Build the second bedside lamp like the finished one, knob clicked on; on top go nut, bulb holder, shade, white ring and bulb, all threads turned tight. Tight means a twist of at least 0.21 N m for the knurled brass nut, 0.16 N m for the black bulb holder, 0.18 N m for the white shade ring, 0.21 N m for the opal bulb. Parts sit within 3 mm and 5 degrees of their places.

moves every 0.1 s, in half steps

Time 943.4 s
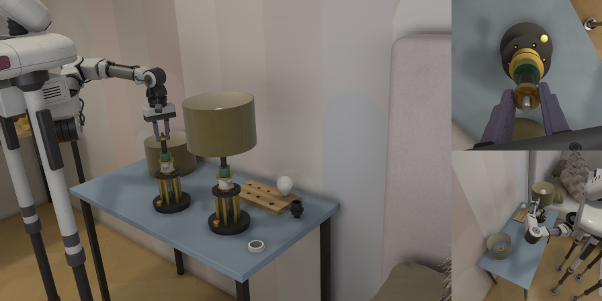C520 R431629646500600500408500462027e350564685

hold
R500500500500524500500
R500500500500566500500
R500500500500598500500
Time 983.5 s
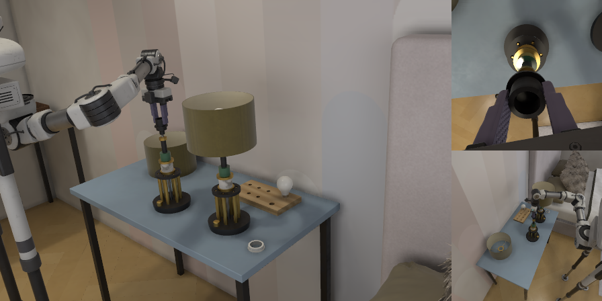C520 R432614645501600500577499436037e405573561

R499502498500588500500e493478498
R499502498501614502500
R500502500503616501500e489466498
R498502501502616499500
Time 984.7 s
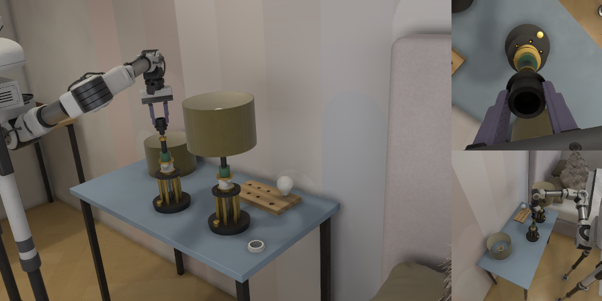C520 R432614645500600498400500492037e401562561

R501502502504614499500
R501502504502614499500e500500500
R501502504502616499500e501498502
R501502504501616497500
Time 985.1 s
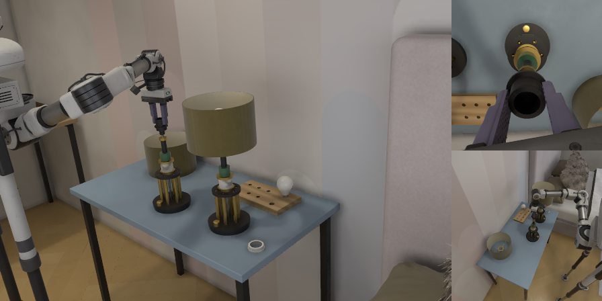C520 R431614645500600499425501566037e401563561

R501502504501614497500e502506499
R501502502502614499500
R501502502502614499500e502506499
R503502501502616499500e500500500
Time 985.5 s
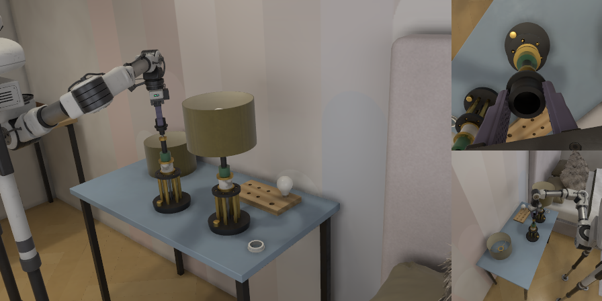C520 R431614645500600499494501600037e401563561

R503502501502616499500
R503502501502614499500e502506499
R503502501502614499500
R503502501502614499500e502506499
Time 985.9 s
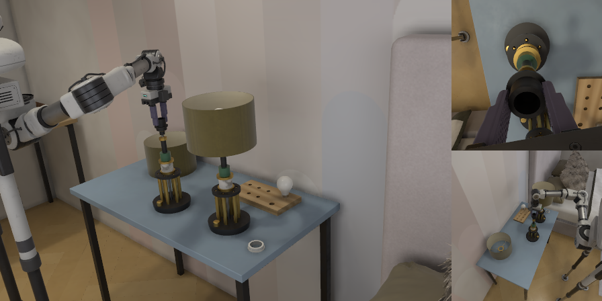C520 R431614645499600499567501574037e401563561

R503502501501616497500e499502498
R503502501501616497500
R502502499502608499500
R500502500502570499500
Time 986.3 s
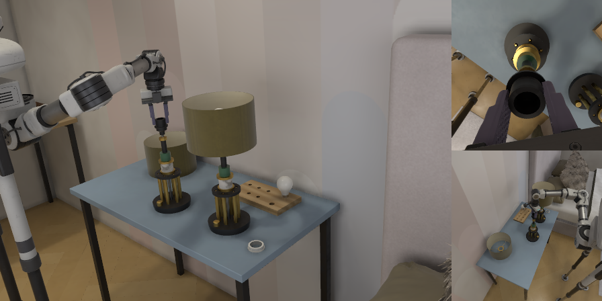C520 R432614645499600499600501507037e401561561

R500502500501530497500
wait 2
R500502500500498500510
R500502500500498500509
hold
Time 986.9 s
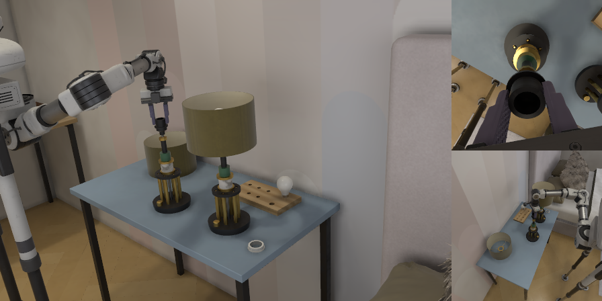C520 R432614645500600500600500501037e400561561

hold
hold
hold
R500500500500492500500e498494501
